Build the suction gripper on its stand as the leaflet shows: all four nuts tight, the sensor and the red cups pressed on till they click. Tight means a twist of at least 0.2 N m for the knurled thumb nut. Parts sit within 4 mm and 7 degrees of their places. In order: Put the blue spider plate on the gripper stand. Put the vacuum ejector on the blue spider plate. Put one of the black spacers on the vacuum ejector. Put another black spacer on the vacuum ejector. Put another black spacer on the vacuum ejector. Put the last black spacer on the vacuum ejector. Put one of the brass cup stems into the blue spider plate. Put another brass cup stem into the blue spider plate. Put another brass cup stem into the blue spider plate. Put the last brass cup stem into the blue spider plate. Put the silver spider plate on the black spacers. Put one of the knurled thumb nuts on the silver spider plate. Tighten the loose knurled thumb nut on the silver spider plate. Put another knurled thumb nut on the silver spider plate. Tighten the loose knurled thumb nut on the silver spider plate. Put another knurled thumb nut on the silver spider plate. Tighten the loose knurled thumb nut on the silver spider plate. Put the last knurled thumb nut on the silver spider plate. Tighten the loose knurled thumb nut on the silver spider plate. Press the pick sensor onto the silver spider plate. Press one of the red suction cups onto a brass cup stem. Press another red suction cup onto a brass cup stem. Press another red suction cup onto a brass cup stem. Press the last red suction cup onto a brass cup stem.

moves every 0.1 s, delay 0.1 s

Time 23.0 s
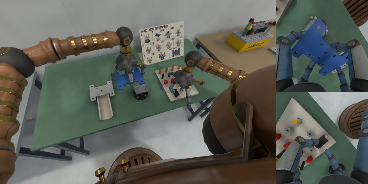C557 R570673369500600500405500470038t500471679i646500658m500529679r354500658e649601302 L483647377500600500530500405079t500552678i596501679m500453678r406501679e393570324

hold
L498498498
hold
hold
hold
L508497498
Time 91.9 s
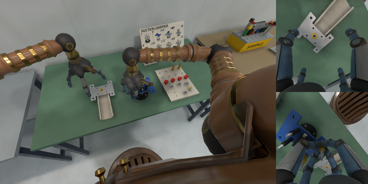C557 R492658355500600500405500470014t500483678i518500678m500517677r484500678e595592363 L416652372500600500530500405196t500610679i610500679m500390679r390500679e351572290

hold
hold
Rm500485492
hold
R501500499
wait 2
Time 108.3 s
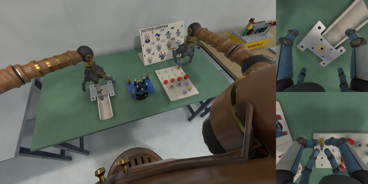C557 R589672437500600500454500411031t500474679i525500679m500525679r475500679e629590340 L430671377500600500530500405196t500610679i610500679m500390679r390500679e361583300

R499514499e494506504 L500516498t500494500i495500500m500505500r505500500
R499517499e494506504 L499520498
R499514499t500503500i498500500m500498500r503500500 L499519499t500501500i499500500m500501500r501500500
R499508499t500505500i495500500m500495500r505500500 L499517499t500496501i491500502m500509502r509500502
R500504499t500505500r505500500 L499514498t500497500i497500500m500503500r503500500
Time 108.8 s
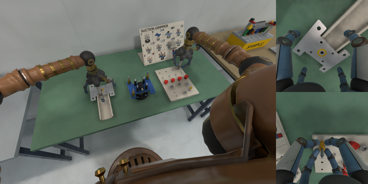C557 R589679437500600500454500411029t500476679i524500679m500524679r476500679e627593341 L430680377500600500530500405192t500606679i605500679m500395679r395500679e362587300

Rt500505500i495500500m500495500r505500500 L500509498t500491499i493500499m500508499r507500499
Rt500502499i498500499m500498499r502500499 L500505499t500491499i492500499m500508499r508500499
Rt500506497i491500496m500491496r509500496 Lt500491499i490500499m500510499r510500499
Rt500510495i485500492m500484492r516500492 Lt500493500i502500500m500511500r498499500
Rt500513493i481500489m500480489r520500489 Lt500494500m500511500
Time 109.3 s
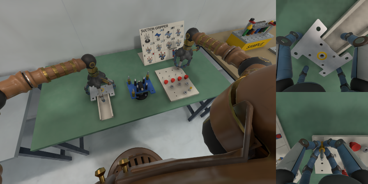C557 R589680437500600500454500411016t500482678i518500678m500518678r482500678e627594341 L430684377500600500530500405164t500592679i596500678m500409679r404501678e363590300

R499497498 Lt500494500m500512500
R499487498 Lt500493500m500511500
R498476497 Lt500494500m500512500
R495465494 Lt500495500m500512500
R491459488500501500500e506482500 Lt500496500m500512500
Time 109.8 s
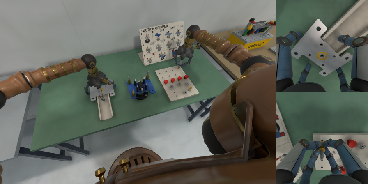C557 R588673437500600500454500411014t500483678i517500677m500517678r483500678e628592340 L430684377500600500530500405136t500582679i598500679m500427679r401500679e363589299

R484459481500505500500e508482497 Lt500496500m500512500
R476465473500509500500e507488496 Lt500496500m500512500
R471474467499511500500e506494495 Lt500496500m500512500
R468481464499512501500e504499496 Lt500496500m500512500
R467485463499512501500e503502496 Lt500496500m500506500
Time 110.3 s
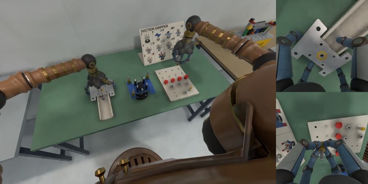C557 R577656424501600501442501419014t500483678i517500677m500517678r483500678e634584336 L430684377500600500530500405111t500576679i598500679m500445679r401500679e363590300

R466487462499512501500e501502498 Lt500496500m500505500
R466488462499512500500 Lt500496500m500501500
R466488462499512500500 Lt500496500
R466488461498511501500 Lt500494500
R466488461498511501500e495501506 Lt500490500
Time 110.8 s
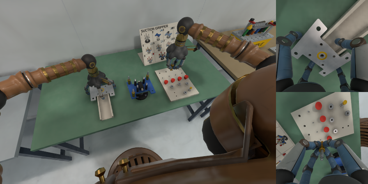C557 R559649404501600501425502434014t500483678i517500677m500517678r483500678e637585333 L430684377500600500530500405101t500570679i598500679m500449679r401500679e363590300

R466488462499512501500 Lt500489500
R466487462499512501500 Lt500489500
R465487461499511500500 Lt500488500
R465488462499511500500e489488516 Lt500499500i498500501m500504499r503500501
R465490462499512501500e488477518 Lt500499499i491500502m500510497r510500502
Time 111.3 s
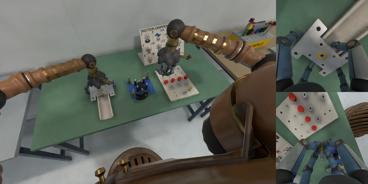C557 R541642383500600501412501452014t500483678i517500677m500517678r483500678e634586336 L430684377500600500530500405084t500552679i598500679m500449679r401500679e363590300

R466493462499512501500e485488518 Lt500495498i483500503m500517495r518500503
R471505466499510501500e483505515 Lt500488496i476500502m500522492r524500502
R477520474499507501500e484515511 Lt500490497
R486531484499504501500 Li477498502r523499502
R494534492 Lm500519493
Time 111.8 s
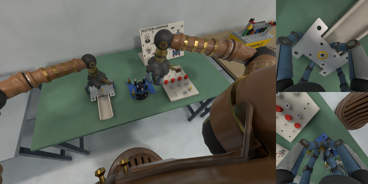C557 R526647367500600501405501469014t500483678i517500677m500517678r483500678e628583344 L430684377500600500530500405079t500552678i595501680m500454678r405501680e363590300

R498528497
R499520498
R500510498500500500500 Lr523498502
hold
hold
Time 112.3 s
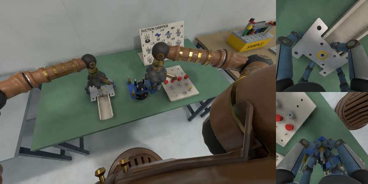C557 R525659366500600500405500470014t500483678i517500677m500517678r483500678e627591342 L430684377500600500530500405079t500552678i595501680m500454678r405501680e363590300

hold
R499499499
hold
R499500499
R499502499
R499504499
R500504498
R500503498
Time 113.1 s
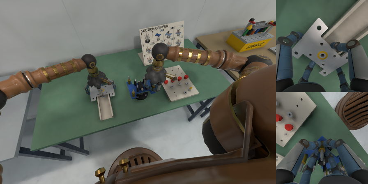C557 R525660366500600500405500469014t500483678i517500677m500517678r483500678e627592342 L430684377500600500530500405079t500552678i595501680m500454678r405501680e363590300

R499503498
R499504499
R499504499
R500503499
hold
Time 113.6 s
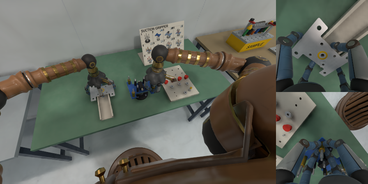C557 R525663366500600500405500469014t500483678i517500677m500517678r483500678e626594342 L430684377500600500530500405079t500552678i595501680m500454678r405501680e363590300

hold
R499500498500498500500t500509495i487501493m500487492r514500492
R499500498500497500500t500503499i495500498m500495498r505500498
Rt500499500i501500500m500501500r499500500
R499498499 L499497499
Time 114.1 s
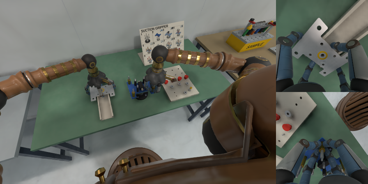C557 R525663366500600500406500467015t500483678i517500678m500518678r483500678e627594342 L430684377500600500530500405079t500552678i595501680m500454678r405501680e363590300

R500490499t500499499 L499489499
R500478499t500499499i501500499m500501499r499500499 L500477498e498493500
R499464498t500495500i505500500m500504500r495500500 L500464498
R500456498t500493501i508500500m500507500r492500500e499474509 L500454498
R501452499i506500501m500506501 L504450498
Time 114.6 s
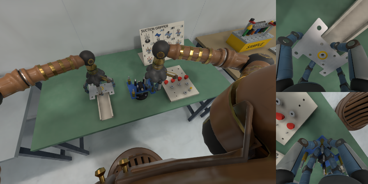C557 R525654366500600500406500467021t500480677i520500677m500520678r480500678e627589343 L430676377500600500530500405079t500552678i595501680m500454678r405501680e362586299

R505451501m500504501r496500501 L510450499m500519494r522497502
R517461507499498500500i501500501 L520454499
R530475513499497499500 L529460498
R539496517500497500500 L538468497
R542514518500497500500t500499500e524505472 L544475497
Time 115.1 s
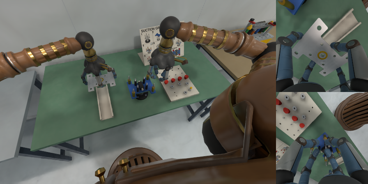C557 R533632369500600500406500465032t500474678i526500679m500526679r473500679e632576341 L438651377500600500530500405079t500552678i595501680m500454678r405501680e364572304

R541523517500497500500 L547481497
R540524517500497499500 L547483498e531496523
R539524517501497499500 L547484497e531498521
R539524517501497499500 L547484497
R539524516501497499500 L547483497
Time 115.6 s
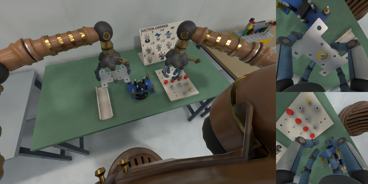C557 R555644380500600499409499459033t500473678i526500679m500526679r473500679e643581325 L463641376500600500530500405079t500552678i595501680m500454678r405501680e378568315

R539525516501497500500 L547484497
R538526517501497500500 L548484497
R535529515501497499500 L547485497
R527532511501498499500e502511492 L545494497i478497502
R517533507 L540505497
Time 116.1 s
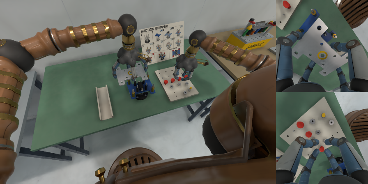C557 R576660390499600499412499453033t500473678i526500679m500526679r473500679e648588314 L490633375499600500530500405079t500552678i595501680m500454678r405501680e398564326

R508528503 L527519497
R502520500 L513529498
R500509499 L503528498
R499501499 L499519498
L499509498
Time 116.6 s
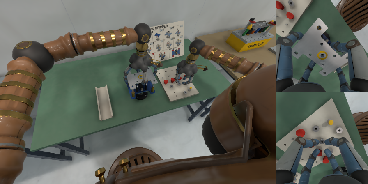C557 R581673392500600499412500453033t500473678i526500679m500526679r473500679e647593312 L503644374500600500530500405079t500552678i595501680m500454678r405501680e409569329

hold
hold
hold
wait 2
L499499498
L499501498
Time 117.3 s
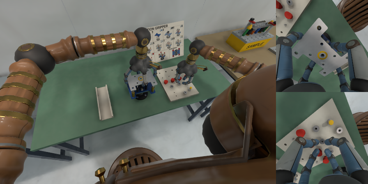C557 R581673392500600500412500453033t500473678i526500679m500526679r473500679e648593312 L503647375500600500530500405079t500552678i595501680m500454678r405501680e409570329

L499502498
L499502499
L499503499
L499503498
L500503498
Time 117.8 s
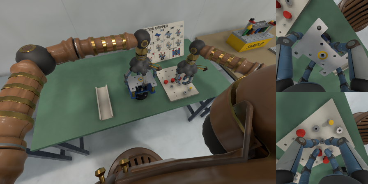C557 R581673392500600500412500453033t500473678i526500679m500526679r473500679e648593312 L503649375500600500530500405079t500552678i595501680m500454678r405501680e409572329

L499503498
L499503499
L499502499
L499502498
L499502498
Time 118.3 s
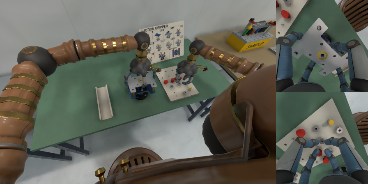C557 R581673392500600500412500453033t500473678i526500679m500526679r473500679e648593312 L503652374500600500530500405079t500552678i595501680m500454678r405501680e409573329

L500502499
L500501499
hold
hold
hold
L499501498
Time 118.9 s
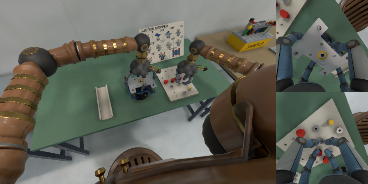C557 R581673392500600500412500453033t500473678i526500679m500526679r473500679e648593312 L503654374500600500530500405079t500552678i595501680m500454678r405501680e409574329

L499505498
L499507499
L500506499
L500503498
hold
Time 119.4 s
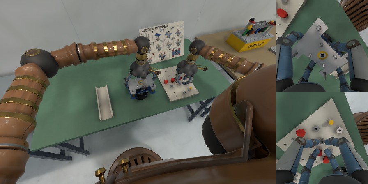C557 R581673392500600500412500453033t500473678i526500679m500526679r473500679e648593312 L503657375500600500530500405079t500552678i595501680m500454678r405501680e409576329

hold
hold
Re501486506
Re502473510
Re502470510
Re501472509
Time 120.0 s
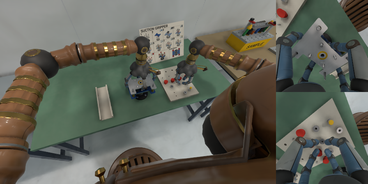C557 R581673392500600500412500453033t500473678i526500679m500526679r473500679e648587314 L503657375500600500530500405079t500552678i595501680m500453678r405501680e409576329

Re500472509
Re498472510 Le501504500
Re497471511 Lt500492498i478496502m499519493r522496502
Re495472512
Re495474511
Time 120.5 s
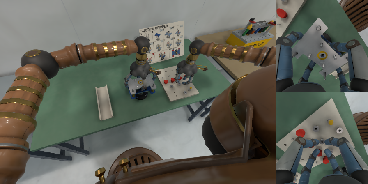C557 R581673392500600500412500453033t500473678i526500679m500526679r473500679e648570318 L503657374500600500530500405079t500552678i595501680m500453678r405500680e409576329

Re496483507
hold
hold
hold
hold
R499506498 Lt500495499i485498502m500514496r515498502
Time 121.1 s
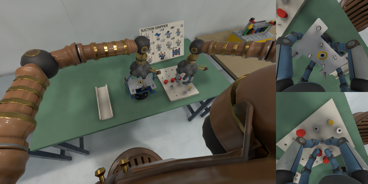C557 R581672392500600500412500453033t500473678i526500679m500526679r473500679e647562321 L503656374500600500530500405079t500552678i595501680m500453678r405500680e409576329

R499513498 L499498499t500498500i496499501m500504499r504499501
R499516498 Lt500501500i501500500m500499500r499500500
R499515499e497509505 Lt500501500i501500500m500499500r499500500
R499514498 Lt500502499i502500500m500499499r498500500
R500511498t500502500i498500500m500498500r503500500 Lt500502499i502500500m500498499r498500500
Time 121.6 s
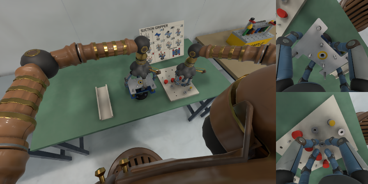C557 R581679392500600500412500453033t500473678i526500679m500526679r473500679e646566322 L503656375500600500530500405083t500553678i597501680m500451679r403501680e409576329

R500507499t500504500i495500500m500495500r505500500 Lt500509500i506500500m500492500r494500500
R500504499r505500500 L500497498t500520501i510499500m500481501r489499500
Rt500504500i495500500m500496500r504500500 L500488498t500529502i509499500m500472501
Rt500502499i496500498m500496498r505500498 L499476498t500527500i505499499m500466500
Rt500508496i487500493m500487493r514500493 L498464498t500520500m500469500r499500500
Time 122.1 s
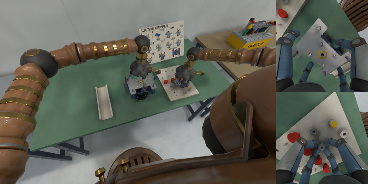C557 R581683392500600500412500453025t500477678i522500679m500522679r478500679e646569322 L503655374500600500530500405121t500575679i608500680m500434679r392500679e409575329

R499497499t500513493i480500488m500479488r521500488 L496457498t500517500i501500499m500474499
R499488499t500513493i479501488m500479488r522500487 L489454496t500517500m500479499
R499476498t500514492i478501487m499479487r522500486 L479456493t500510501i501500500m500486499
R498464498 L466466489t500507500
R495456497500499500500e502474497 L456479485t500504499e463493486
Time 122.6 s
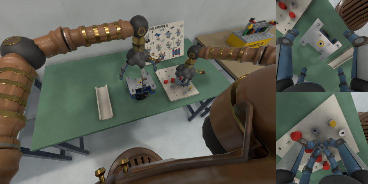C557 R581679392500600500412500453019t500480677i520499677m501519677r481500678e646566321 L498632373500600501530501405194t500606679i610500679m500392679r391500679e403562327

R487454495500497500500i478502486e498472501 L451490485t500503499e459502484
R478455492500494500500t500514491i477502486m499479487r522499486e495474505 L450497485e458503480
R469462489499487500500e492479510 L449500485e460502479
R463469487499480500500m498478487r523499486e489484515 L450499484
R458476485500479500500t500516491i475502484m498476485r525499484e485488520 L450499484
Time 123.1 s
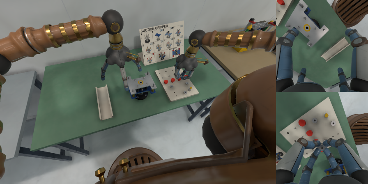C557 R572656389500600501418500443019t500480677i520499677m501519677r481500677e646552322 L473627366500600501530501405196t500610678i610500679m500390679r391500679e380561317

R455480484500480500500t500517490i473502482m498474483r527499482e484491522 L450500484
R453481484499480500500i472502482e482495525 L450499484
R453481484499481500500m499474483e478493527 L450499484
R454482484500481501500t500518490e475493527 L450499484
R454482484500480501500e474495527 L450499484
